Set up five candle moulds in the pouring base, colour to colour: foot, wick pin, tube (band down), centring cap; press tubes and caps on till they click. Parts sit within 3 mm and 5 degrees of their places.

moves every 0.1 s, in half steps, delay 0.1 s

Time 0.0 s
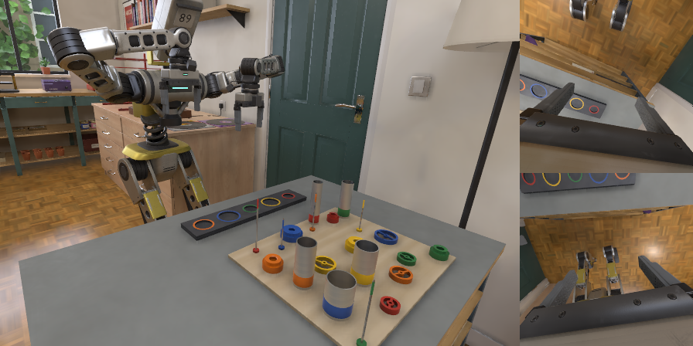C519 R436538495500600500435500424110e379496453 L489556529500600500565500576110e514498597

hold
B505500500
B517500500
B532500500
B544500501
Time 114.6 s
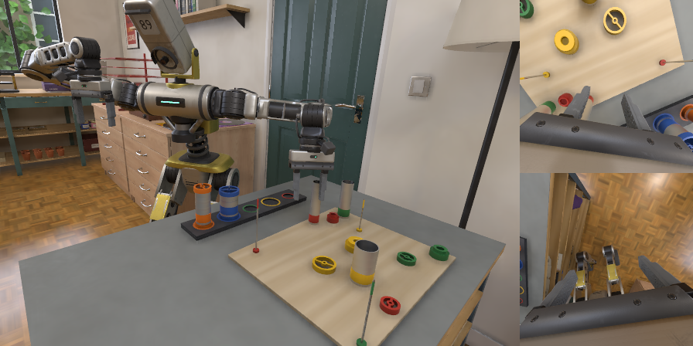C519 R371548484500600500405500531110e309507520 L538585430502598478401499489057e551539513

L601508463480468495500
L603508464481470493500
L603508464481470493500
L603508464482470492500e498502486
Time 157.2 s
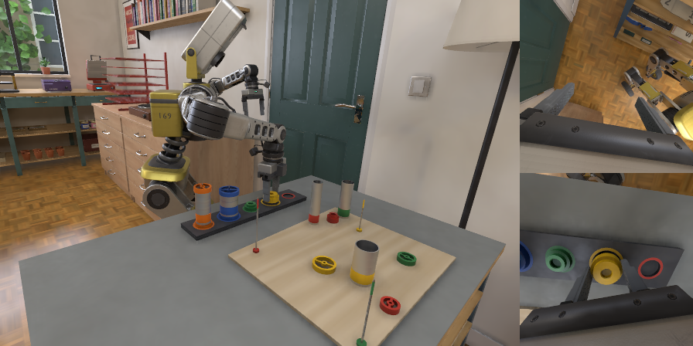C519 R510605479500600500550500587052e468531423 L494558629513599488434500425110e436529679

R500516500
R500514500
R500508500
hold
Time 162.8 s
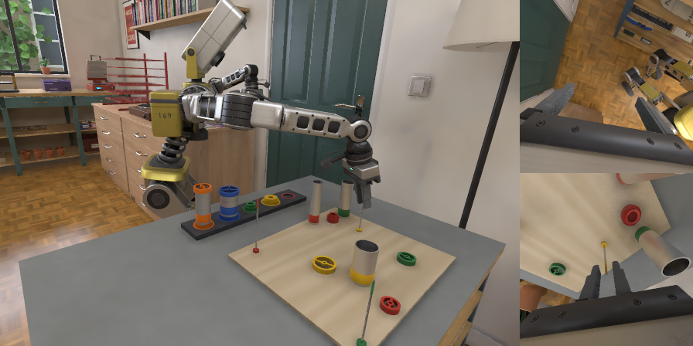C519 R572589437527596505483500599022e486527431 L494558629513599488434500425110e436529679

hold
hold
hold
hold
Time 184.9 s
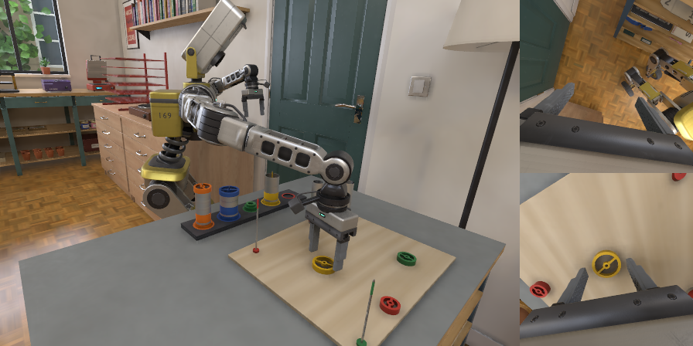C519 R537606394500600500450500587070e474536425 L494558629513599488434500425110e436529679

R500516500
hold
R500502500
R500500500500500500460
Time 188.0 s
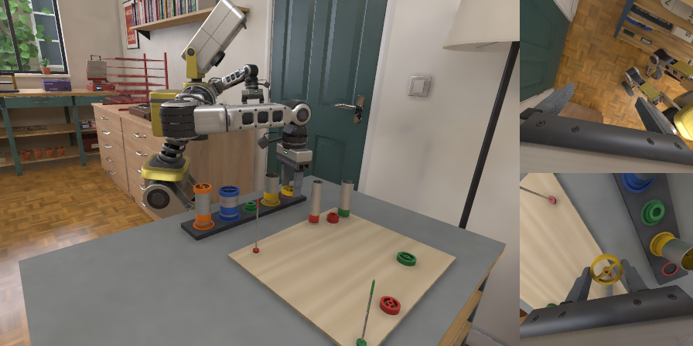C519 R520582448501600500460501592053e454532420 L494558629513599488434500425110e436529679

R470472598501504503500
R473474593501504503500
R476478586502506501500
R479490570
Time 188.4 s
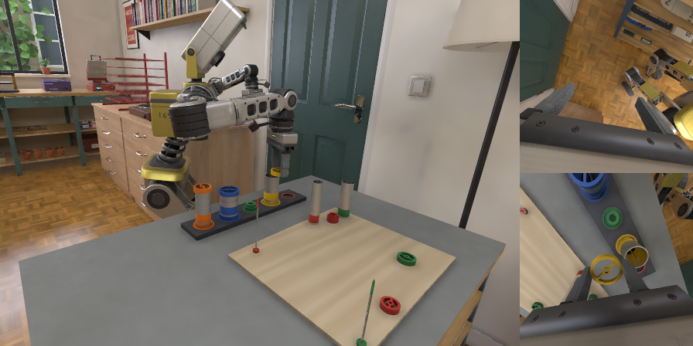C519 R513576469500600499464501593053e462531421 L494558629513599488434500425110e436529679

R485500552502502501500
R490508531
R497510512500502500500
R499508502
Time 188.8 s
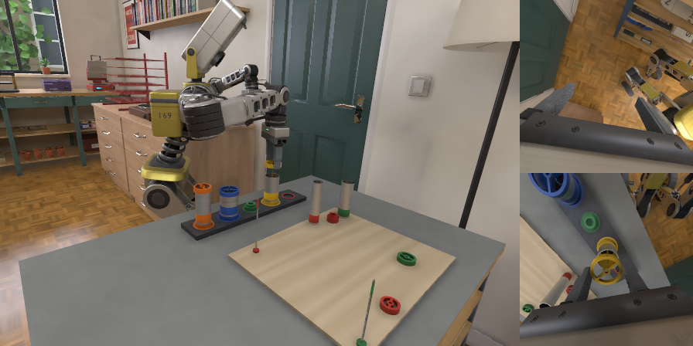C519 R510576479500600500466500594053e466531422 L494558629513599488434500425110e436529679

hold
hold
R500500500
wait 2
R500508500
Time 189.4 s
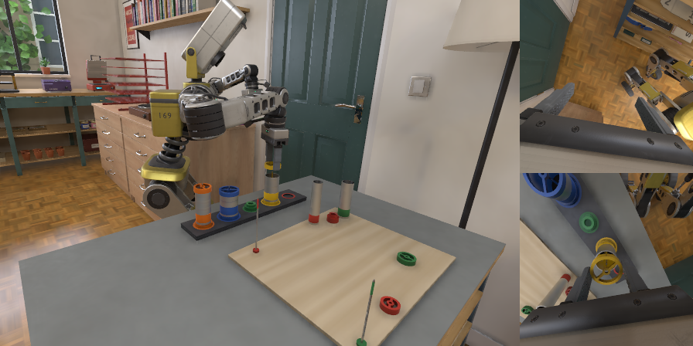C519 R510577479500600500466500594053e466531422 L494558629513599488434500425110e436529679

R500518500
R500524500
R500524500
R500522500
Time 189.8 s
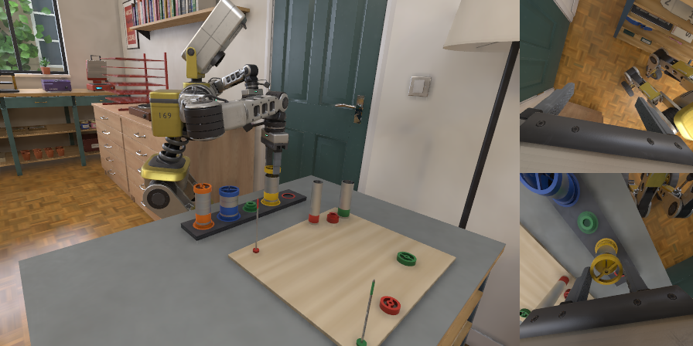C519 R510582479500600500466500594053e466532422 L494558629513599488434500425110e436529679

R500518500
R500516500
R500516500
R500518500
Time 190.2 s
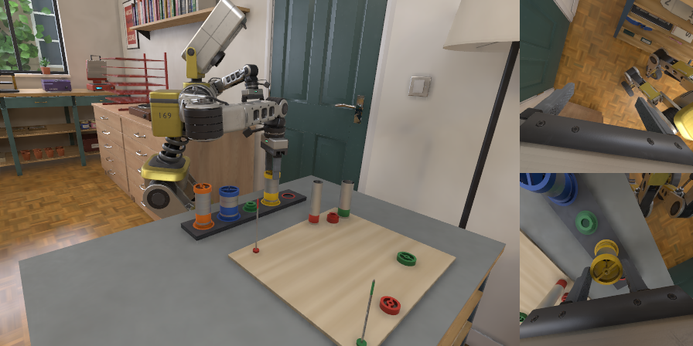C519 R510585479500600500466500594053e466533422 L494558629513599488434500425110e436529679

R500524500
R498524499
hold
hold
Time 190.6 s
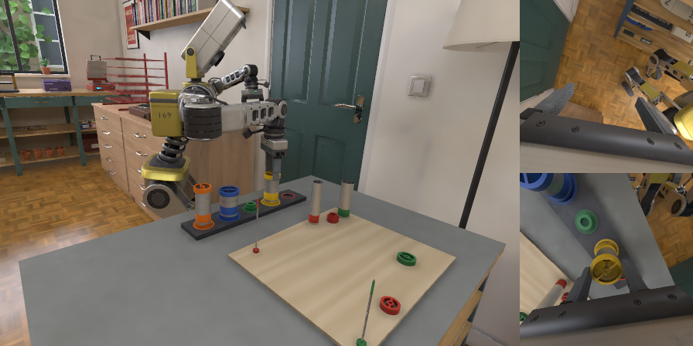C519 R510585479501600500466501594053e465533422 L494558629513598488434500425110e436529679

hold
R498512499
R498504499501498503517
R498502499
R500500500499500502500
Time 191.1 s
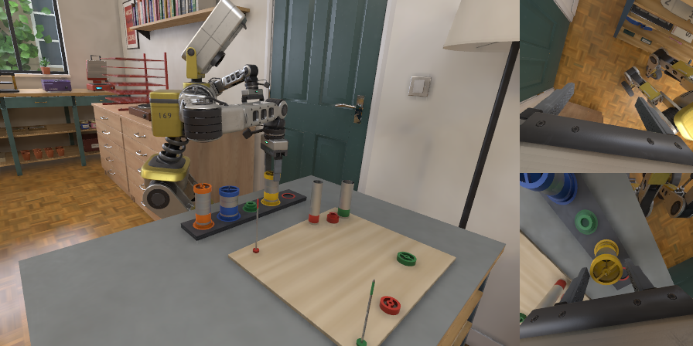C519 R510586479500600500466500594070e465533422 L494558629513599488434500425110e436529679

R500498500
R500498500
R500490500
R500480500
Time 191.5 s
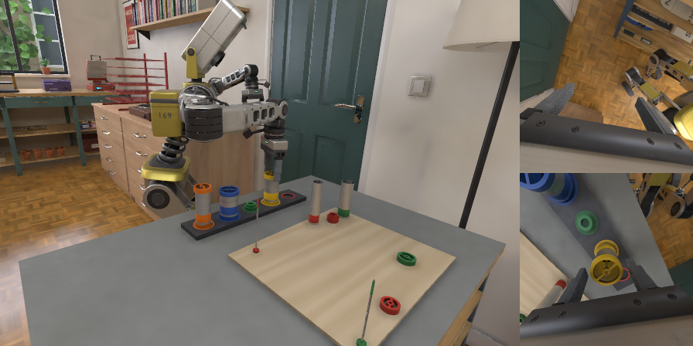C519 R510585479500600500466500594070e466533422 L494558629513599488434500425110e436529679

R501470498
R503464495501502498500
R506466477502508496500
R509474456502512492500
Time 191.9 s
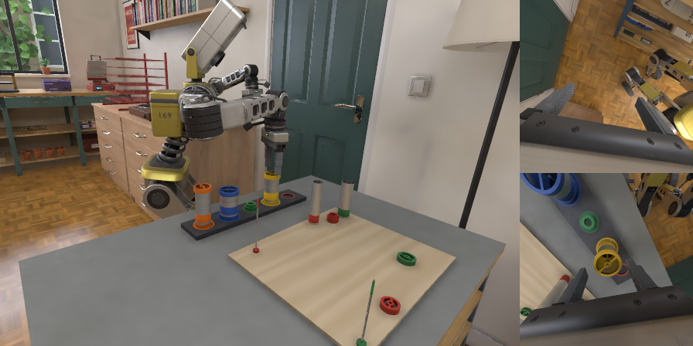C519 R511578476501600500468500595070e464532422 L494558629513599488434500425110e436529679

R518484433503518488500
R522490413505522485500
R526494402503526484500
R525494397502528481476
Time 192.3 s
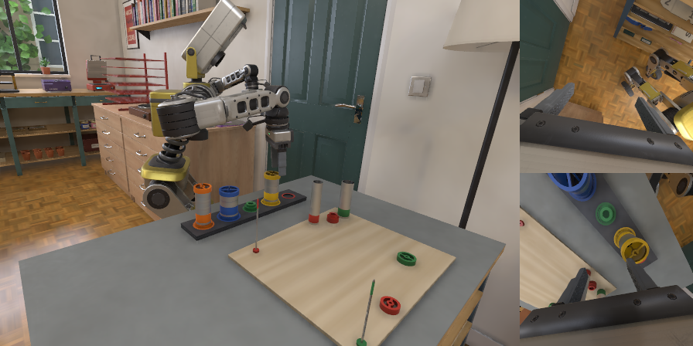C519 R516575458512599502484500599070e448531420 L494558629513599488434500425110e436529679

R526494395500526480500e441504499
R526494395500526480500e453508502
R526494395499528482500e464506501
R524494395498528481500
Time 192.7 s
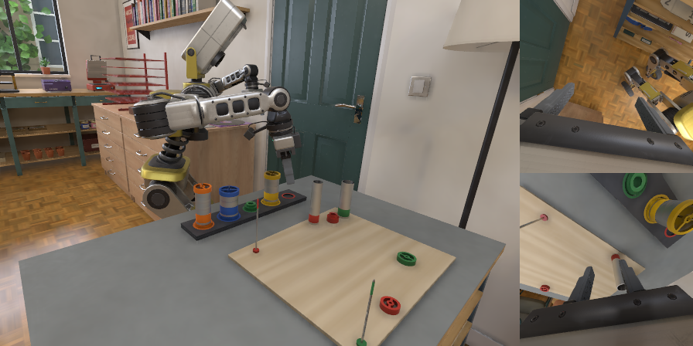C519 R522573435527596499505499600046e437532420 L494558629513599488434500425110e436529679

R526492395496528480500
R525492393495528482500
R525492393495526482500
R525492393493528481500e501506498
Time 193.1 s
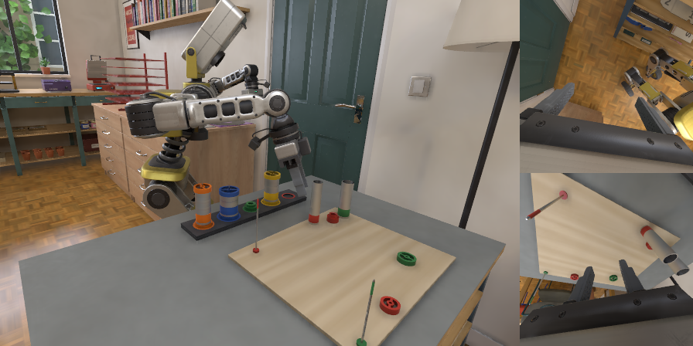C519 R527572411539592490526500597046e434531420 L494558629513599488434500425110e436529679

R525492393493528481500
R526492395493528481500
R525492393490528482500
R525492393490526482500
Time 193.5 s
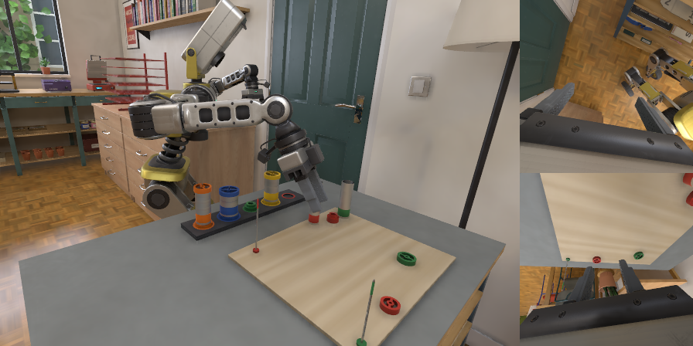C519 R533570387547585475546500589046e438532420 L494558629513599488434500425110e436529679

R525492393490526484500
R523492392488528483500
R525490393488528483500
R524490395487528485500
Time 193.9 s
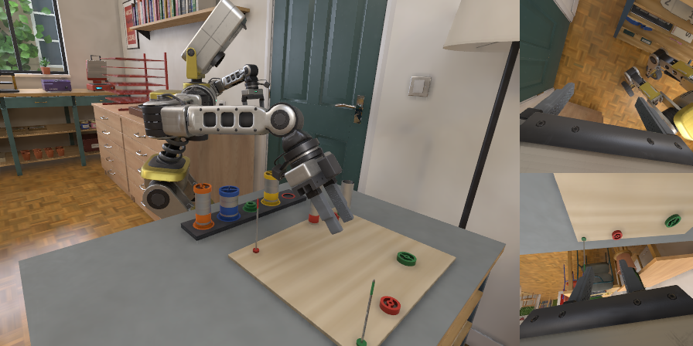C519 R537568363550576459563500577046e447532419 L494558629513599488434500425110e436529679

R522494404486526487500
R519498416487522490500
R516506437491516491500
R512516459494510495500
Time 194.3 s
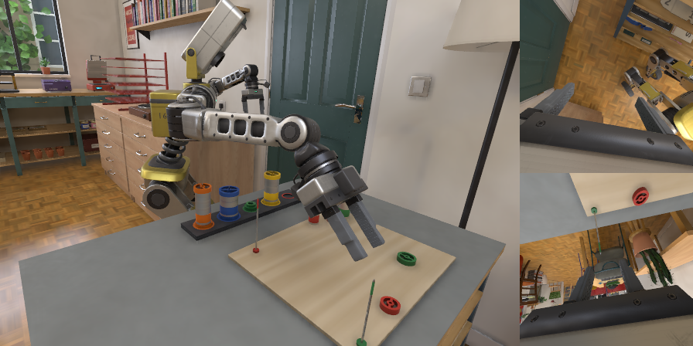C519 R541568344548568445575500566046e459532421 L494558629513599488434500425110e436529679

R507518481497506497500
R504516495
hold
R502504501
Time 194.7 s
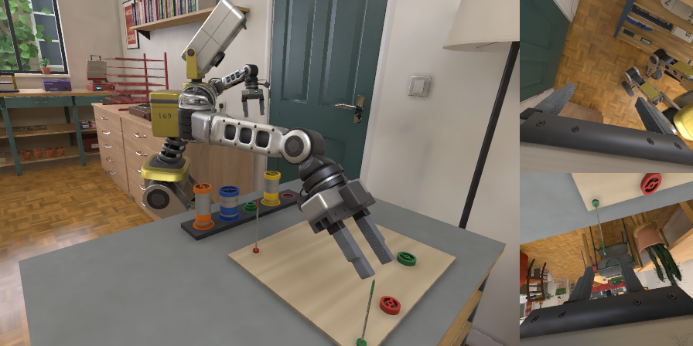C519 R542571342548567443577500564046e462533421 L494558629513599488434500425110e436529679

hold
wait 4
R502500501
hold
hold
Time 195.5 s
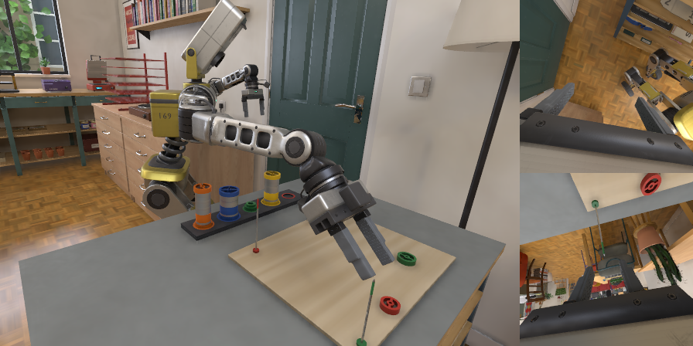C519 R542571342548567443577500564046e462533421 L494558629513599488434500425110e436529679

hold
R501508503500500500476
R502518505
R501532503
R500540500
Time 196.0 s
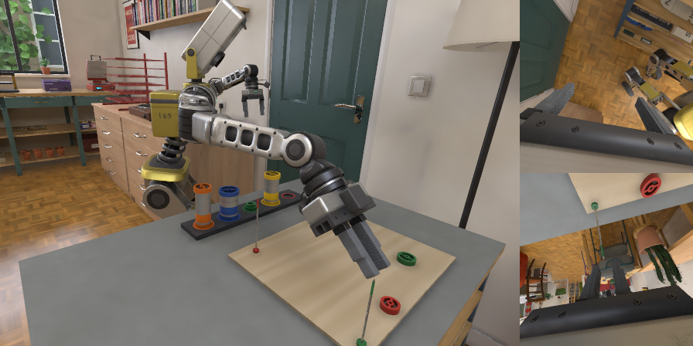C519 R543574342548567443577500564022e462534421 L494558629513599488434500425110e436529679

R500532500
R502518501
R502508501
hold
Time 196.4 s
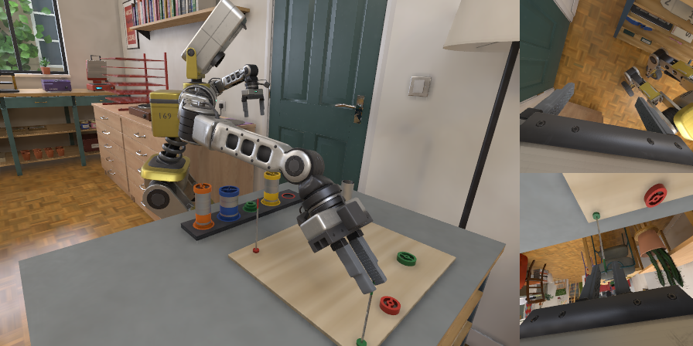C519 R543580342548567443577500564022e463535422 L494558629513599488434500425110e436529679

hold
R500500500500500500478
hold
hold
